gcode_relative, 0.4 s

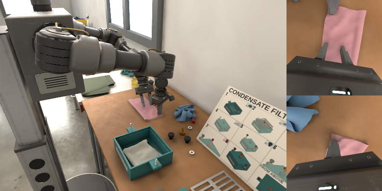R 541 -26 839, 0 0 -100, -87 -49 0, 0. L 514 87 838, -1 -47 -88, -100 1 0, 40. Base. Camera 81 -813 1454, 36 80 -48, 91 -41 0

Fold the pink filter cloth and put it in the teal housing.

T1 G91 G1 X0.3 Y0.4 Z-0.2
T2 G91 G1 X-0.4 Y-0.9 Z-2.8
